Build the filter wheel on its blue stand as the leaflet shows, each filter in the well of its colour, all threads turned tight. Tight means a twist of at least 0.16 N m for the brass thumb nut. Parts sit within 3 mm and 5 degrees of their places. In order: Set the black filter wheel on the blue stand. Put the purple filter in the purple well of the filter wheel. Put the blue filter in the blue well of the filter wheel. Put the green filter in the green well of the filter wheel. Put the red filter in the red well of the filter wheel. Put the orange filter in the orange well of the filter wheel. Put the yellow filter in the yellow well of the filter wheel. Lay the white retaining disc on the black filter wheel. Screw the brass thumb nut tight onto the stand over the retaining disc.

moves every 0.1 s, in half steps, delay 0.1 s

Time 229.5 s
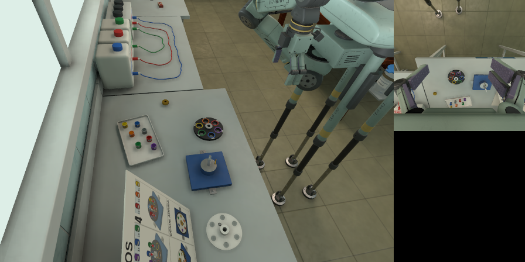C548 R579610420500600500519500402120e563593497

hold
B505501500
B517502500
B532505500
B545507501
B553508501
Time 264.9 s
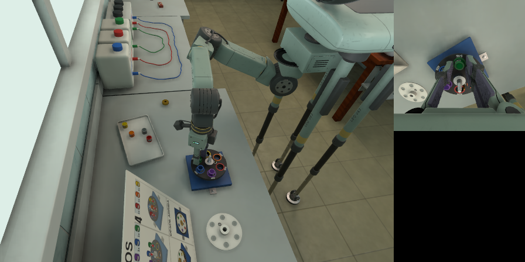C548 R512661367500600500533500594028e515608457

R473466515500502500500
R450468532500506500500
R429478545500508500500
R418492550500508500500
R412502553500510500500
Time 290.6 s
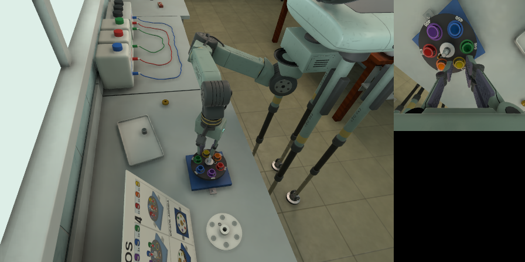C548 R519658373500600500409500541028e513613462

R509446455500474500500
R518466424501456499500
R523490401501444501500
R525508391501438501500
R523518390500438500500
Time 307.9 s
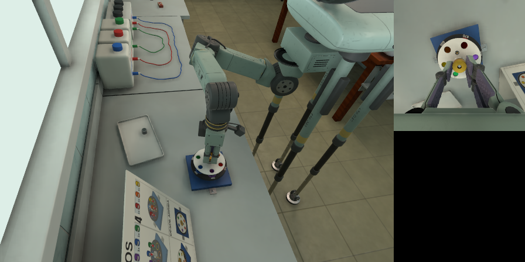C548 R521654364500600500492500400028e514613452

R499504501500534500500
R499504501500554500500
R499504501500578500500
R499504501500598500500
R499504501500604500500
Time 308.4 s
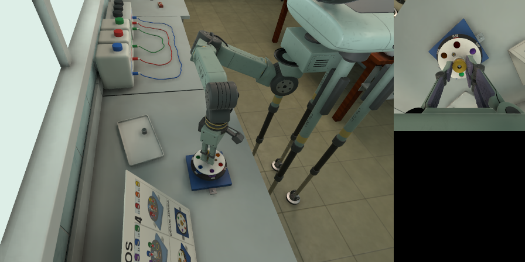C548 R521654364500600500445500416028e515609453

R497504500500608500500e504492501
R497504500500606500500e499504499
R499504501500606500500e496510499
R499504501500608500500
R499504501501606499500e499504499
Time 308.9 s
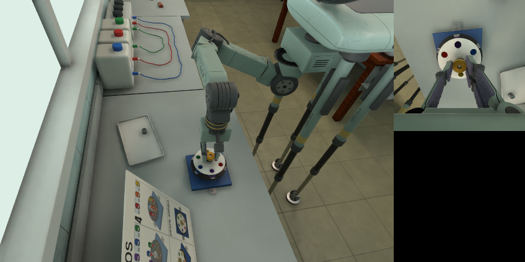C548 R521654364500600500400500501028e516607453

R499504501500608500500
R499504501500606500500e500502500
R499504501500608500500e497506500
R499504501501608499500e500498500
R499504501501610499500e499502499
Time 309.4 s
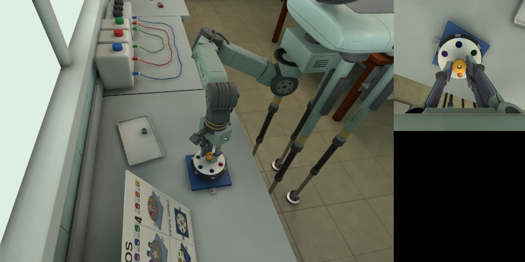C548 R521654364500600500447500585028e516607453

R499504501500608500500
R499504501500608500500e499504501
R499504501500608500500e499504499
R499504501501610499500e496510499
R499504501500606500500e499504499
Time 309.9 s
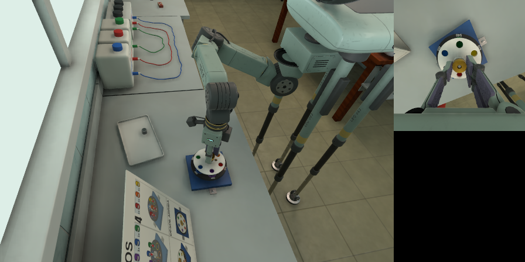C548 R521654364500600500543500590028e516606453

R499504501500586500500
R499504501500560500500
R499502501500534500500
hold
hold
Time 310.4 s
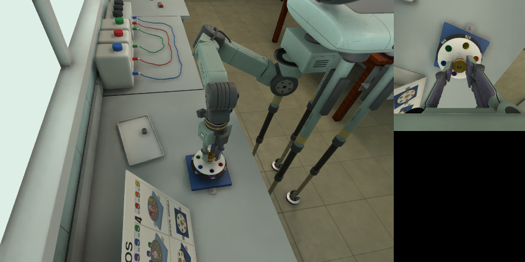C548 R521654364500600500585500552028e517604454

R500500500
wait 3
R499502501500484500510
R499502501500464500508
R499504501501436499500
R500502500500410500500
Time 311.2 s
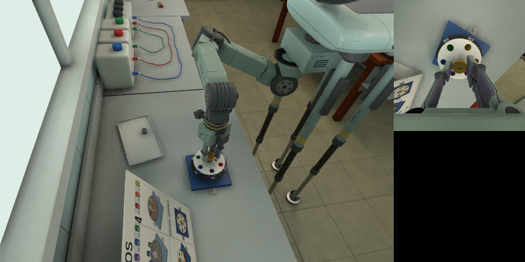C548 R521655364500600500568500574037e516607453

R500500500500400500500
R500500500500398500500
R500500500500398500500e489534491
R501500499500396500500
R501500499500396500500
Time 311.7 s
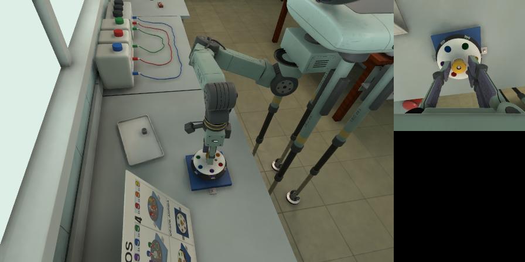C548 R521655364501600500478500597037e513615451

R500500500499398501500e500498500
R500502500500396500500
R500500500500398500500e501494501
R500502500500398500500e503492503
R499500501500396500500
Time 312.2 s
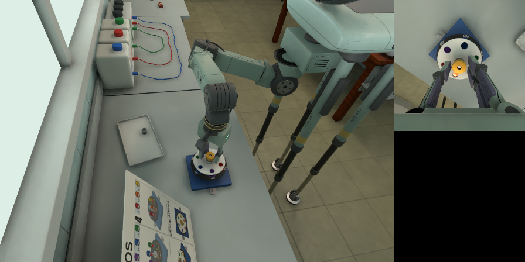C548 R521655364500600500412500547037e513616451

R500498500500396500500e501496501
R500500500500398500500
R501500501500394500500
R500500500500396500500e501496501
R499500499500396500500e503488503
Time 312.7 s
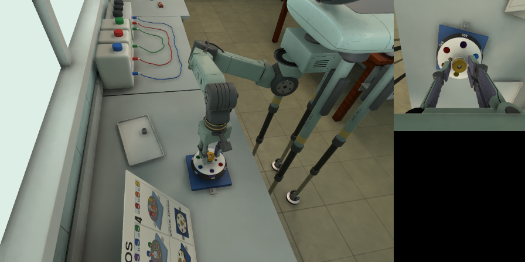C548 R521655364500600500418500443037e513616451

R500498500500400500500e500500500
R500502500500398500500e501496501
R500502500500396500500
R500498500500398500500e497508500
R500500500500396500500e501494501
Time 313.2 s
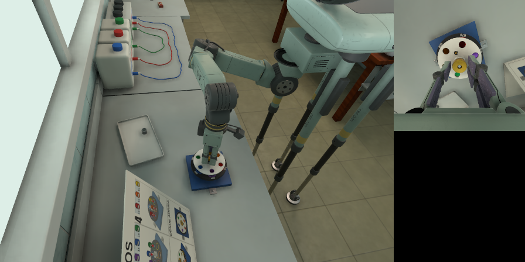C548 R521655364500600500491500400037e513616451

R500500500500398500500
R500500500500396500500e501498501
R500502500500396500500e501496501
R500500500500400500500
R500498500500418500500
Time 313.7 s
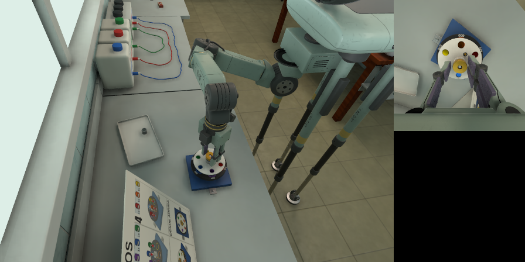C548 R521655364500600500577500436037e513615451

R500500500500440500500
R500500500500468500500
R500500500500488500500
hold
hold
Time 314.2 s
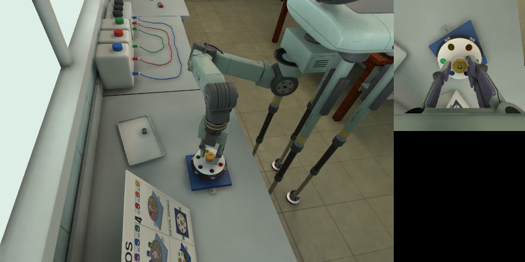C548 R521655364500600500595500469037e512619450

R500500500500508500487
R500500500500518500500
R499500499500534500500
R500500500500552500500
R499500499500578500500
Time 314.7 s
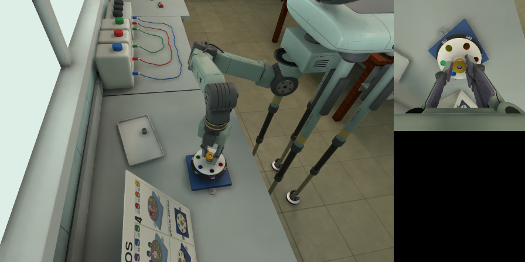C548 R521655364500600500584500446029e513617451

R499500499500598500500e510468507
R499500499500608500493
R499500499500604500504
R499500499500576500500
R499500499500552500500
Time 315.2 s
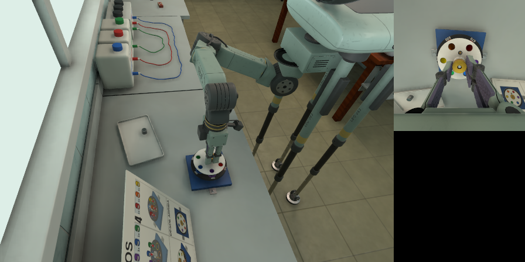C548 R521655364501600500512500401028e515609452

R499500499500538500500
R499500499499536501500
R499500499500538503500
R499500499501542501500
R499500499500566500500e499504499
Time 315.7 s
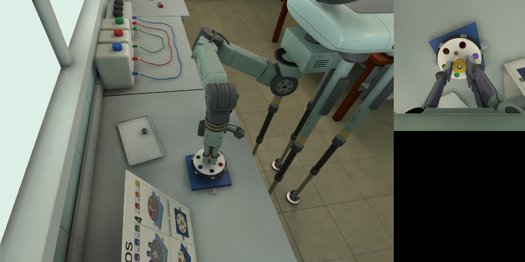C548 R521655364500600500479500402028e516607453

R499500499500592500500
R499500499500606500500e499504501
R499500499499610501500e499502501
R499500499499608501500e496510499
R499500499500604500500
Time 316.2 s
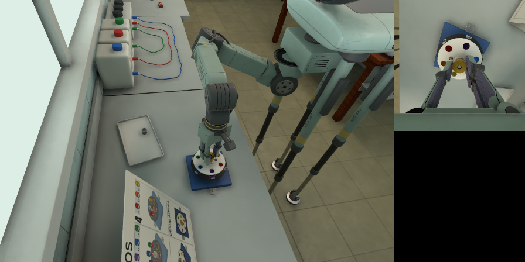C548 R521655364500600500410500455028e516607453

R499500499500578500500
R499500499499550501500e503492503
R497500500499538501500e496510499
R497500500500536500500e493518496
R499500499501536501500
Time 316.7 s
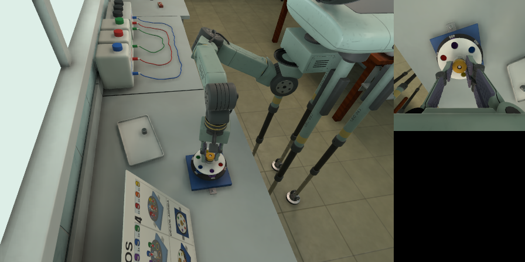C548 R521655364501600500402501517028e516608453

R499500499501540501500
R497500500499566501500e503490503
R497500500499594501500e499502501
R497500500500604500500e500502500
R497500500501606501500e499504499
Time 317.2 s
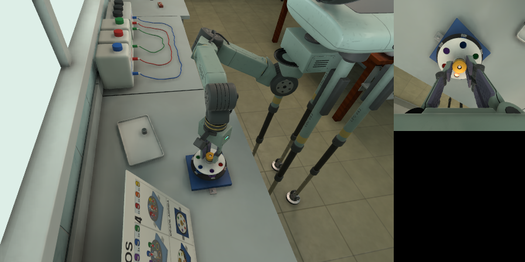C548 R521655364501600500428500569028e516607453

R497500500501610501500
R497500500500608500500e500500500
R497500500501610501500e500500500
R497500500501608501500e500500497
R499500501501610501500e500498500
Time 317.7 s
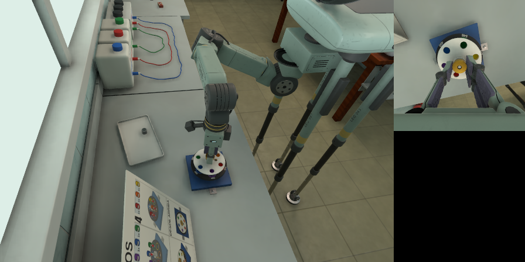C548 R521655364500600500521500598028e516607453

R499500501500606500500
R500500500500586500500
R500500500501560501500
R500500500501532501500
R499500501500510500500
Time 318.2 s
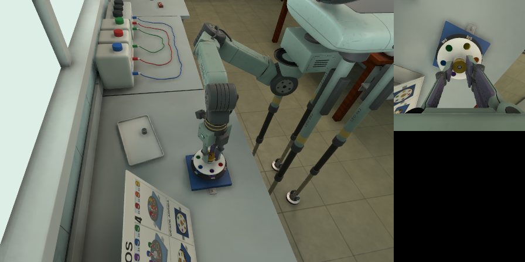C548 R521655364500600500585500553028e518602453

R499500501500502500500
hold
R500500500500496500510
R500500500500482500508
R500500500500464500500
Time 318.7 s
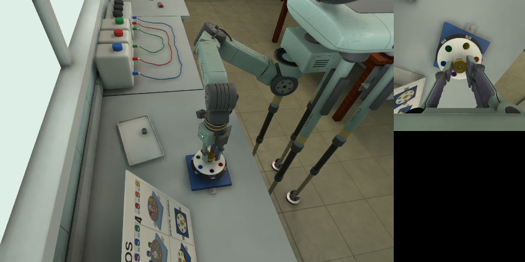C548 R521655364500600500582500557034e518603454

R500500500500436500500e489528494
R500500500500410500500
R500500500500400500500
R500500500500396500500
R500500500500398500500
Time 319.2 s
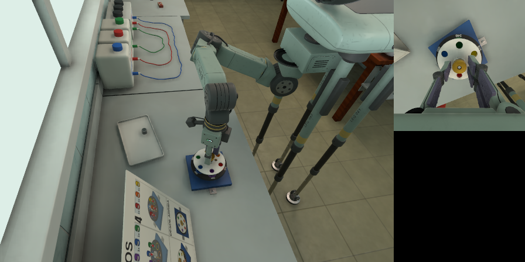C548 R521655364500600500515500599036e515611452

R500502500500398500500
R501500499500398500500
R501500499500398500500e496512496
R500500500499396501500e499502499
R499500501499398501500
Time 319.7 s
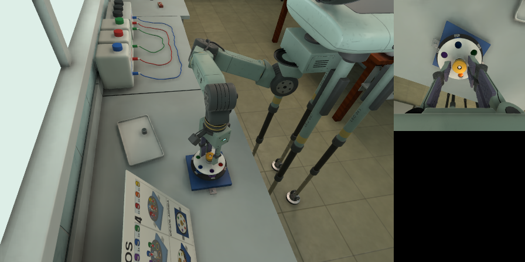C548 R521655363500600500434500575036e513615451

R500500500500396500500e501496501
R500502500500398500500
R500500500500398500500
R500500500500398500500e501496499
R500500500500398500500e504486501
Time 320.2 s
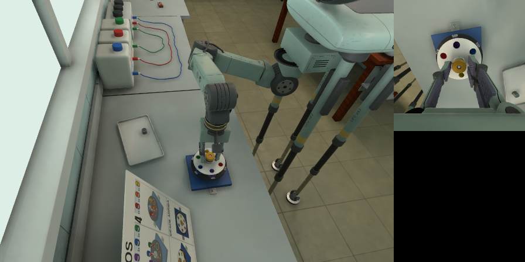C548 R521655363500600500402500478036e513616451

R500498500500396500500
R500500500500394500500e501494501
R500502500500398500500
R500498500500396500500e499504499
R500500500500396500500e501496501
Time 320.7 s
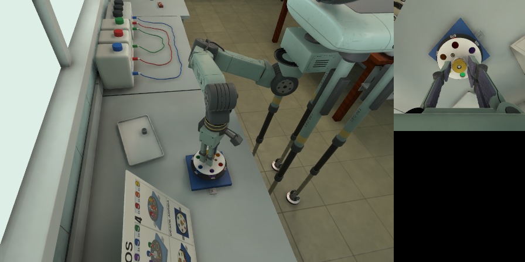C548 R521655364500600500464500407036e513616451

R500500500500396500500
R500500500500396500500e501498501
R500502500500396500500e503492503
R499500501499398501500
R500498500500396500500e499504499
